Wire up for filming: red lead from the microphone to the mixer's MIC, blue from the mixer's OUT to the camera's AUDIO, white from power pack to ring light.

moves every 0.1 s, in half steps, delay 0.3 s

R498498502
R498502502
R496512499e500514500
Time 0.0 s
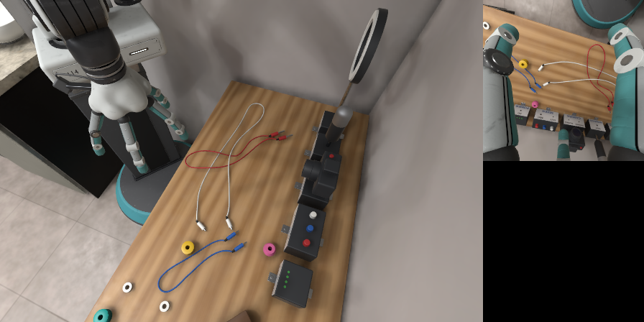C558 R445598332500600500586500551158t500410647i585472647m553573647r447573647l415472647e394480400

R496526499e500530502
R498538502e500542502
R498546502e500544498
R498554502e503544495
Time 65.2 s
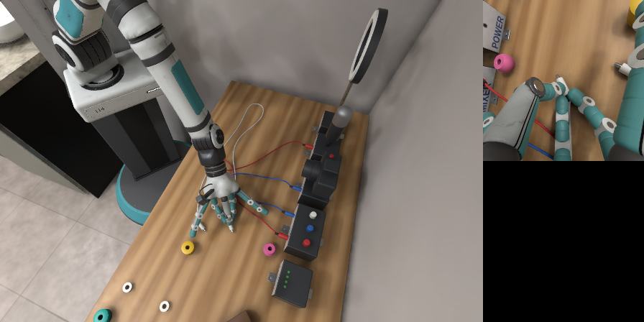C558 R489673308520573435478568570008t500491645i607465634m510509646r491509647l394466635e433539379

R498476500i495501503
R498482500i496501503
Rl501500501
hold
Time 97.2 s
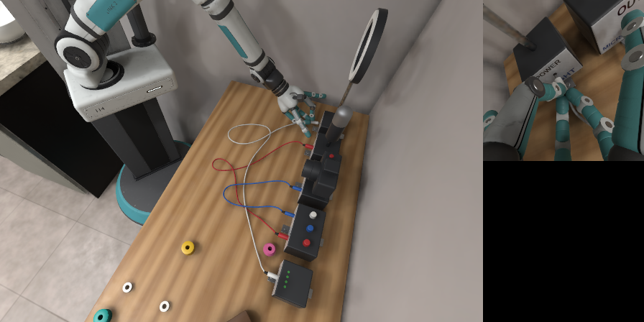C558 R562667402572561467445579526005t500491644i598468640m508507646r491509646l397467638e453548419

hold
R507494497
hold
hold
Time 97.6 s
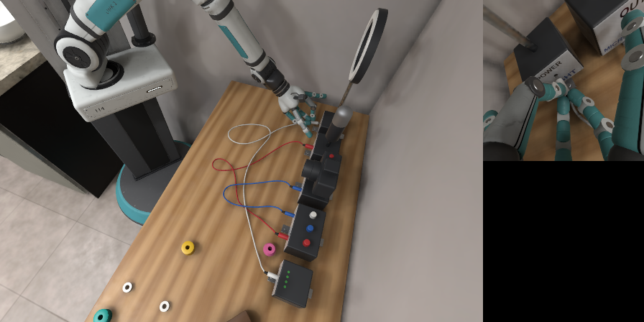C558 R562667401572561468444579526008t500491644i598468640m509509647r492511647l397467638e453549419

R502494498
R496494501
R487496503
R480496506
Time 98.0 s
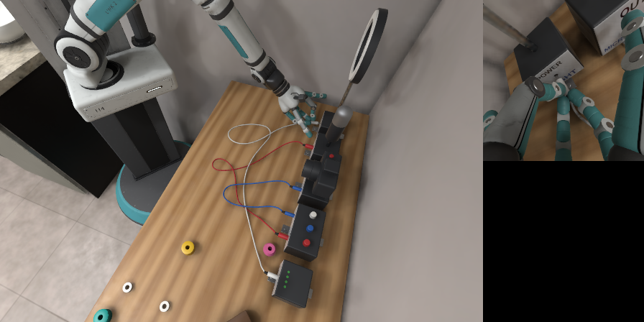C558 R562667402572561468444579526008t500491644i598468640m509510647r492511647l397467638e453549419

R480498508
R484498507
R489498504
hold
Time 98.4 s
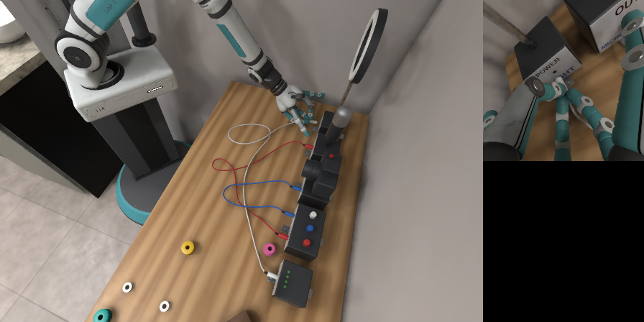C558 R560666402573561467445580525005t500491644i598468640m508507646r491509646l397467638e452547419

hold
hold
R499492496504498511500
R500488492508496520500
R506488489507496522500
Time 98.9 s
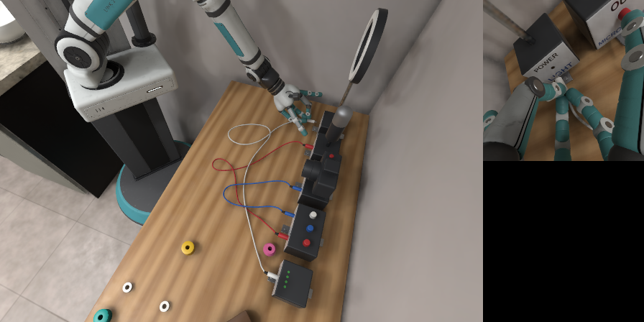C558 R558666403573560467445580525005t500491644i598468640m508507646r491508646l397467638e451546420

R514494493506494518500
R517496498506496510500
R511498496
R505498497498500500500
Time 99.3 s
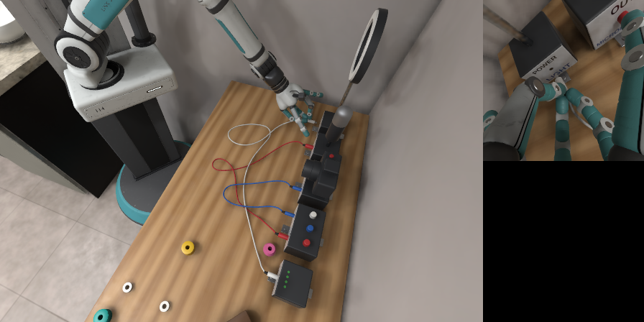C558 R559665402566570471436572527005t500491644i598468640m508507646r491508646l397467638e450545418

R505498497498498498500
R505496497497498493500
R507496497496498491500
R509498498497498493500
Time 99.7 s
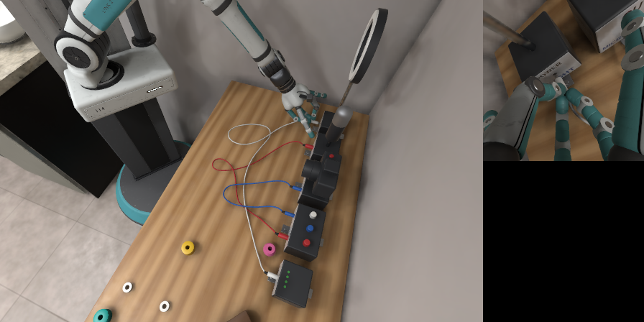C558 R562665401563573474432568527005t500491644i598468640m508507646r491508646l397467638e451546417

R511498498499498496500
R511498496
hold
hold
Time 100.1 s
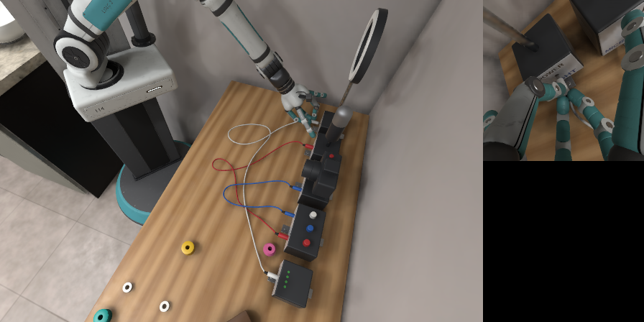C558 R562665401566570474434571525007t500491644i598468640m509509647r491511647l397467638e451546417

R505496497
hold
R503496497497500493500t500501500m495494496r504494497
R502496498495502485500i501500500l498499498
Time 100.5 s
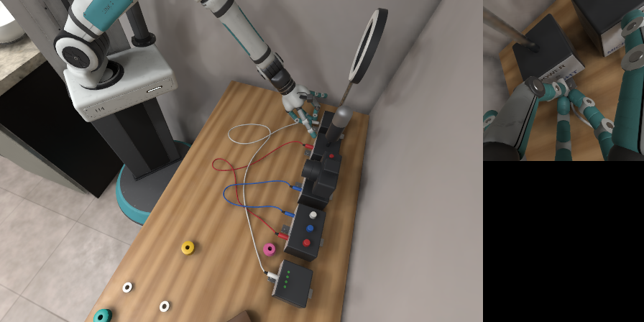C558 R563665401567570474435571525009t500491644i598468640m509511648r491512647l397467638e452547416

R502496500493500478500t500501500i502500499
R502496502489500473500l497499498
R500498502487500466500i501500499
R500500502487500464500i501499499
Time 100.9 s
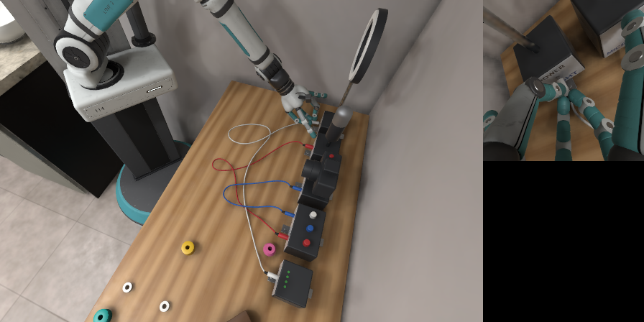C558 R563665401569567473438574524009t500492644i598468640m509511647r492512647l397467638e452547417

R502500500489500467500
R506498499491500474500
R517494496495500485500i501500500
R526488491
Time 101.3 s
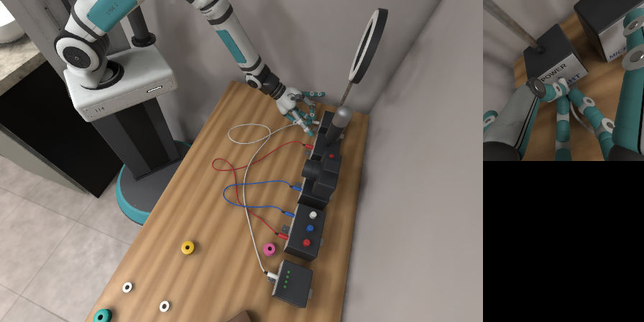C558 R563666401580552469452586518008t500492644i599468639m509511647r491511647l397466638e454550419

R524486491
Rt500501499i498501501m494494496r506495496
R514494491499500496500t500502498m492495496r507495496l500500499
Rt500503498i497501502l501500501
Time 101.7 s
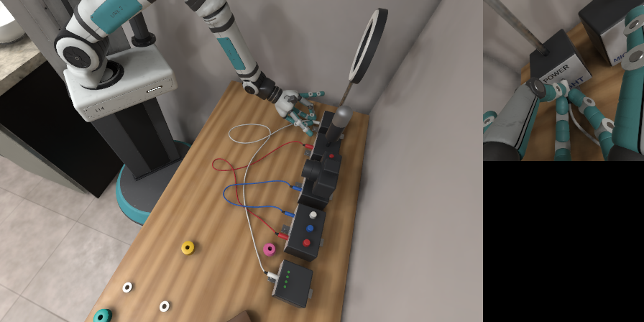C558 R563666402586540466463592514008t500492644i601467639m509510647r490510647l396466637e457554420

Ri495501503m496498498r504498498
R496496501t500500499i498500501m498501499r502500499l497499498
R496492501t500493502i507498495m502507501r498506501l495499496
R493488503t500486503i513496491m506512502r494512502l495499496
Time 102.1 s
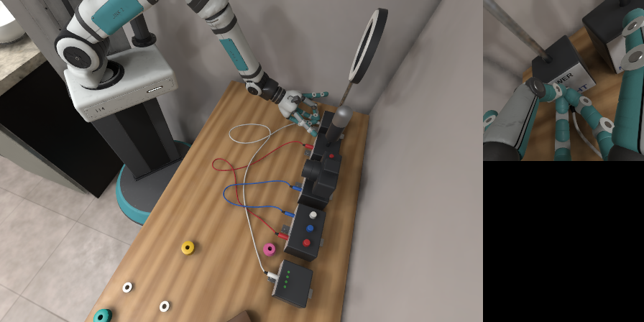C558 R566665400586538466464592514000t500493643i599468640m506505644r494505644l398467638e457555419

R493486503t500486503i513496491m507513502r493512502
R491484502i510497492m506510502l496499497
R489482504t500496501m503505501r497504501l496499497
R485478505l496499497
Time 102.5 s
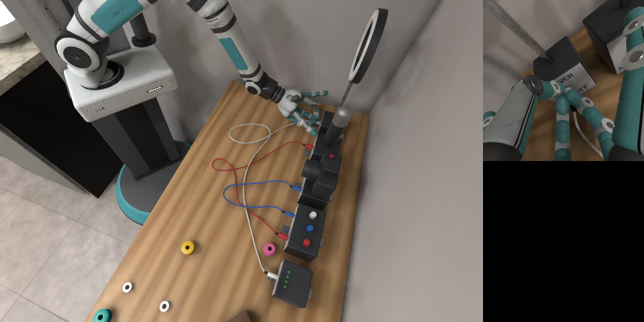C558 R566664401586538466465593514010t500487645i603467637m508510645r492510645l395466636e457554419

R482476508i502499498l496498496
R478478507l496498496
R476484509
R480488508i501500499
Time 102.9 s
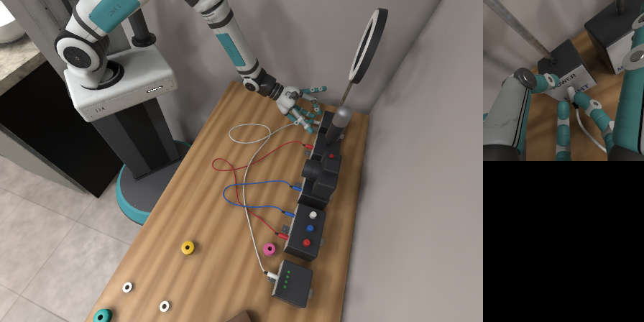C558 R564661401586538466465593514029t500477647i611464631m513519646r487518646l392465634e455551420

R484490507l499500499
R489496504l499500499
hold
Ri502499498
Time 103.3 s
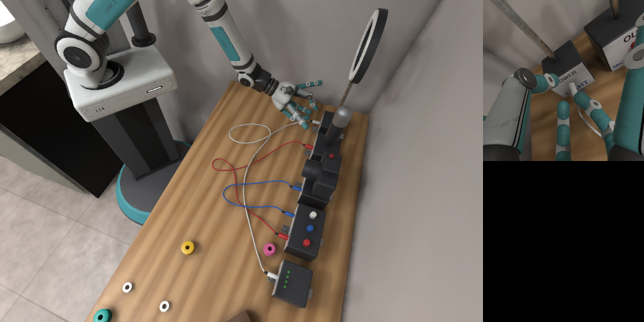C558 R560657403586538466465593514030t500477647i613463629m513519646r487518646l388463630e452547420

hold
Rt500501499
R502498498503500507500i501500499m500499500
R509502496507500516500t500501500
R516504491509500524500
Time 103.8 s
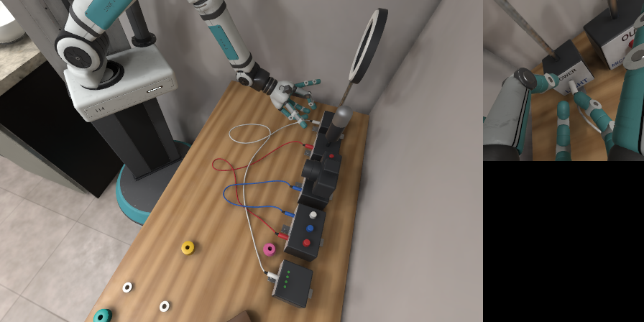C558 R558657403586538466465593514030t500477647i612464630m513519646r487518646l387463629e451546421

R517506489512500531500
R516504491512500531500
R513502495511500527500i502499498
R511502498508500518500
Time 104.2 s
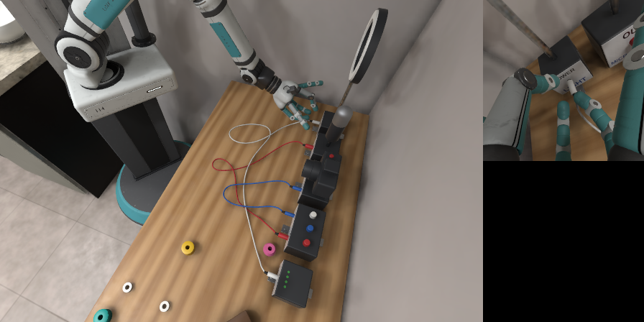C558 R561658403582548468455588517028t500478647i612464630m513518646r487518646l387463629e450545419

R507504497506500511500
R502510498
R500516500
R498520500
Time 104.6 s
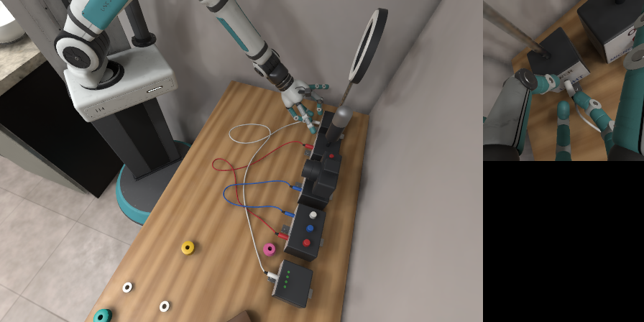C558 R564660401571564472440577523028t500478647i612464630m513518646r487518646l387463629e450544417

R496518499
R496512499
R496508499t500501500
R496504501t500504500m498497500r502497500
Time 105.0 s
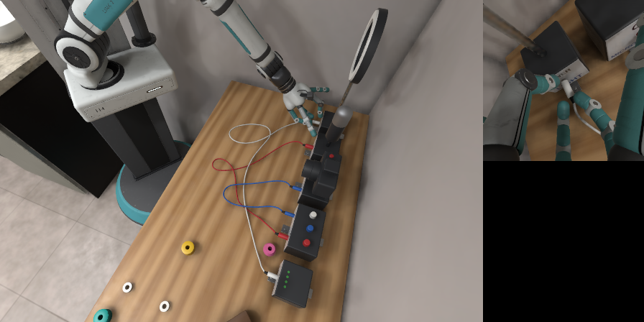C558 R565664401569567473438574524028t500478647i613463629m513518646r487518646l387463629e452547417

R496502501t500508500m496495500r504495500
R496500501t500508500m494492500r506492500
Rm495494500
Rt500505500m499500500
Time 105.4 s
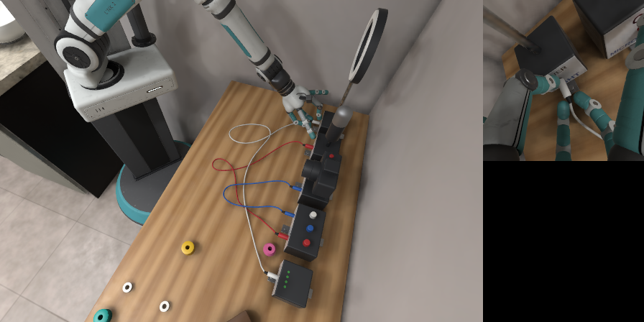C558 R564666401569567473438574524027t500479647i613463629m513517646r487518646l387463629e453548417

R498494500t500503499i499500500m498498499r502498499
R500492500t500505497i497501503m496495497r504496497l505501504
R502492498i495502505l506502505
R502492498i496502504l506502505
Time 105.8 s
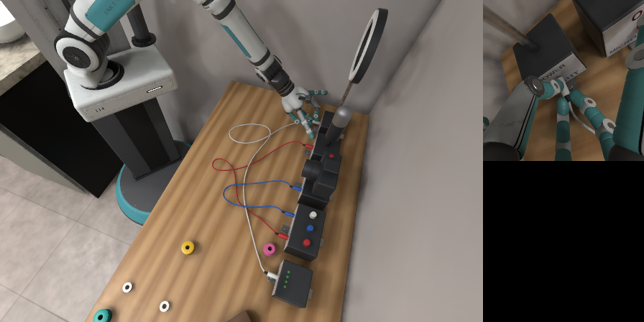C558 R564667401569567473438574524013t500488647i613463629m510513648r490512648l387463629e453548417

Rt500501500i496501503l506502505
Ri496501503l506502504
Rl506502504
Rl506502504
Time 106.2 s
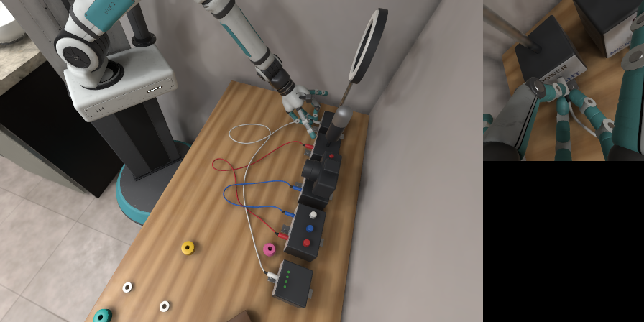C558 R564666401569567473437574524009t500492644i609465633m510512647r491511647l392465633e452548417

R500496498498500498500t500502499m495495497r504495497
R497496497495500487500t500505497i501500499m493492495r506493495l504501503
R494494499489500473500t500505497i501500500l505502503
R496496501487500466500i500501500r507493495l506502504
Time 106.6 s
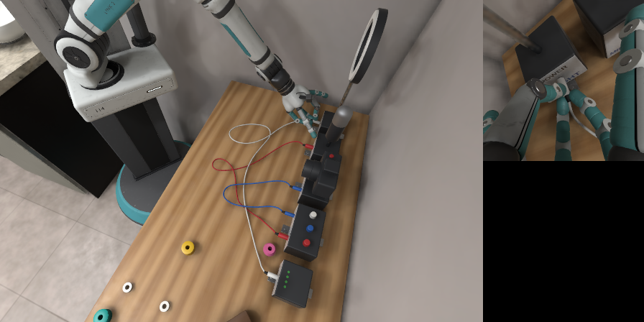C558 R564666401569567473437574524009t500493644i602467639m510512647r491511647l399467638e452548417

R495498503487500464500l507502504
R496500501488498469500i499500501l506502503
R500500500491498476500i496501502
R507496497495500485500
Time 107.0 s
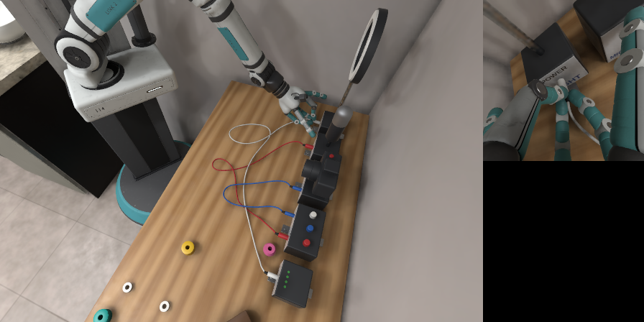C558 R564665401578554469449584520004t500497642i600468640m509510646r490510646l405469642e454549418

R515492495t500499501i498500501m494495497r506496497
R518490494t500497502i498500501m496497498r504498498l496499498
Ri499500500l493498497
Ri501500499l492497496
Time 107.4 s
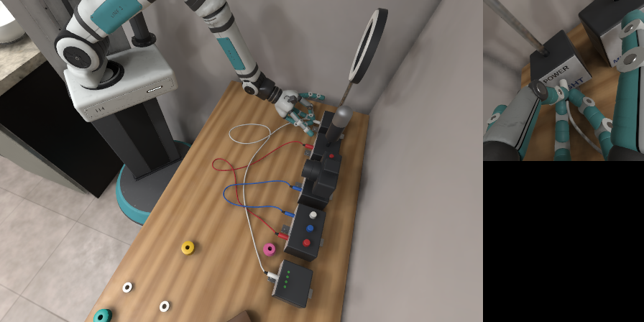C558 R563666401586539467463592514003t500497642i598468641m509509646r491509646l410471645e457554419

Ri503499498l494498496
Ri504499498l496499497
R511494494i503499498l497499498
hold
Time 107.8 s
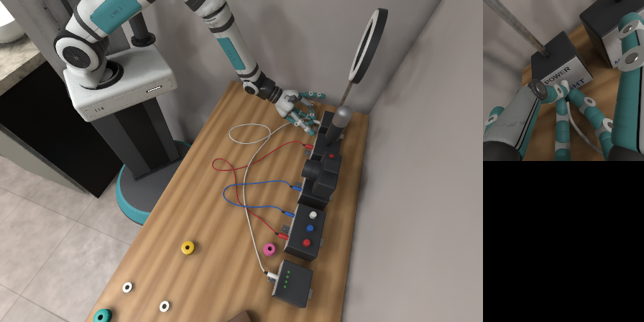C558 R564665401586539467464592514006t500495643i595469642m510510646r491510646l406469643e457554419

R514494493
R518492492l499500500
hold
hold
R516492491499500496500
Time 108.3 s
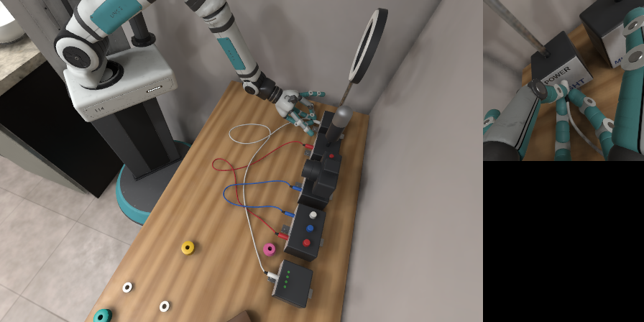C558 R564666401586539467464592514006t500494644i600468639m510510646r491510646l400467639e457554419

Rl500500499
Ri501500500
R518492492l500500499
hold
hold
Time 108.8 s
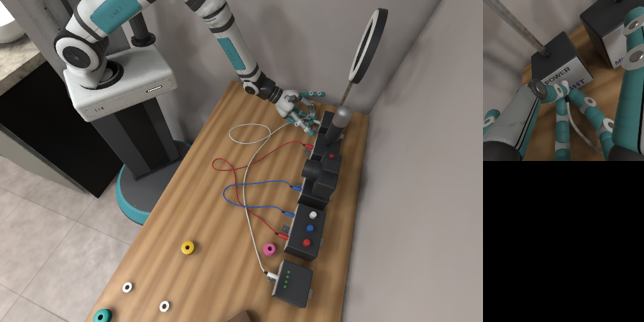C558 R564665401586539467464592514006t500494644i600468639m510510646r491510646l400468639e457554419

R516492491i501499499
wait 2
R519492490
hold
Ri499501500
hold
Ri499501501
hold
R516494491
R514494491
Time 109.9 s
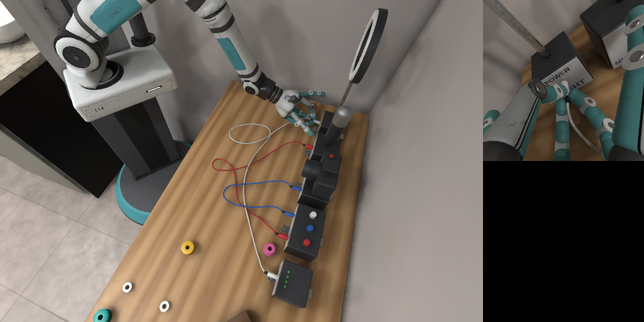C558 R564665401586539467464592514006t500494644i601467638m510510646r490510646l400468638e457554419

R516494491
R519494490
Ri500500499
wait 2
R516492491i501500500
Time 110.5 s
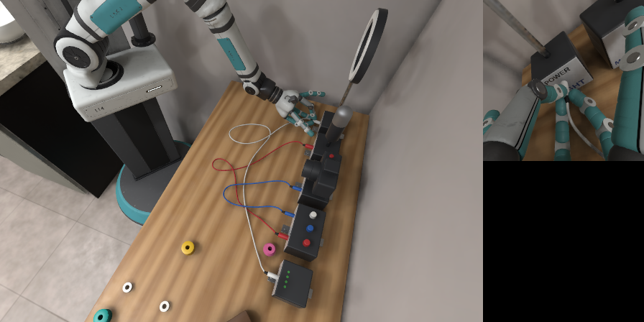C558 R564666401586539467464592514006t500494644i601468639m510510646r490510645l400468638e457554419

hold
hold
R519490490
Ri499500500
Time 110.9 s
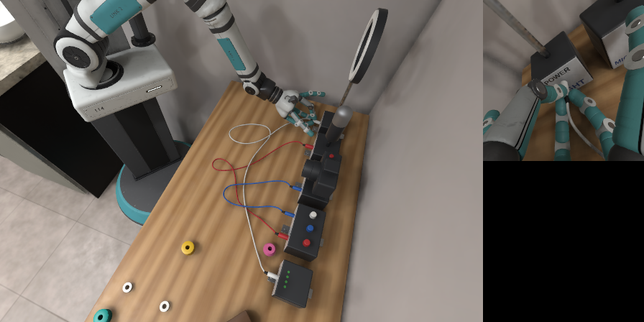C558 R564666401586539467464592514006t500494644i601467638m510510646r490510646l400468638e457554419

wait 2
R516494491
R514496491
R517494489
hold
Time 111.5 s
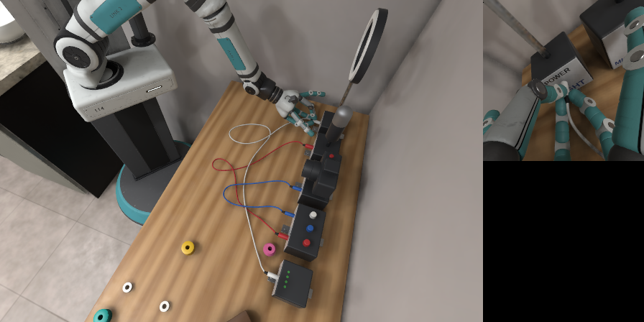C558 R564665401586539467464592514007t500494644i600468639m510510646r490510646l400468638e457554419

R519492490
hold
hold
R512494492t500498501i501499499m496497499r505498499l499499500
R506496493t500492502i506498496m499501500r502502500l494498496
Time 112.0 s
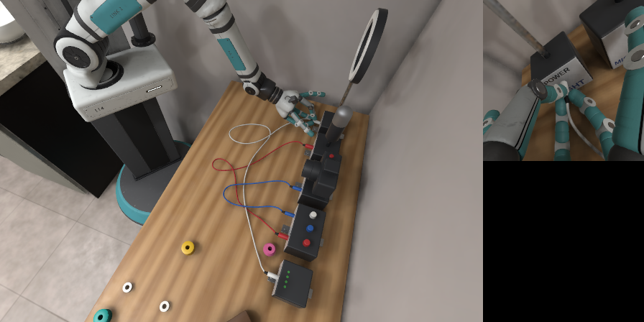C558 R564666401586539467464592514007t500494644i600468639m510510646r490510646l400468638e457554419

R501496494t500486503i509497494m502506501r499506501l490497493
R497494497t500486502i509497493m504507501r498508501l490497492
R490492500i507498494m504507500r497507500
R483488502r498505500
R478478506i503499498m501502500r499502500
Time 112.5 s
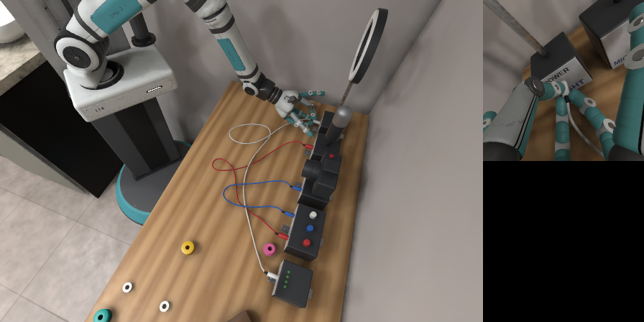C558 R564666401586538467465593514011t500490645i604466637m509511646r489511646l396466636e457554419

R476468507i504499496
R472462506i503499497m500499500
R472462504
R481474502r500499500
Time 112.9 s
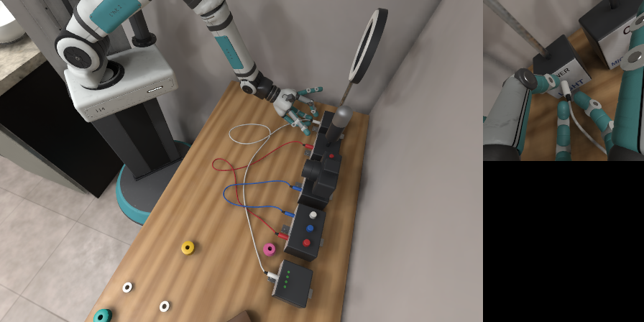C558 R561663401587537467465593514029t500478647i610464632m513519646r486519647l388464630e455551420

hold
R498498500
hold
R498498500500500502500
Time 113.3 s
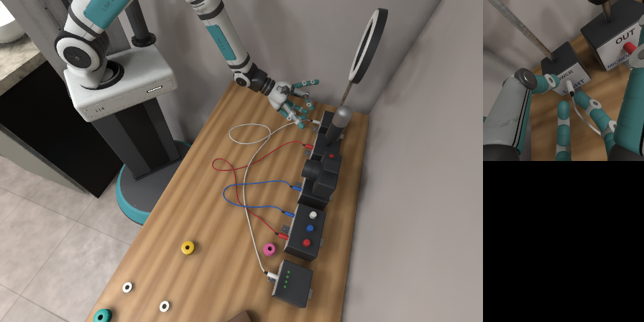C558 R557656402587537467465593513029t500478647i613463629m513518646r487519647l388464629e450545420

R507500497504500509500
R517504496508500518500
R524506493510500529500
R526506493513500534500
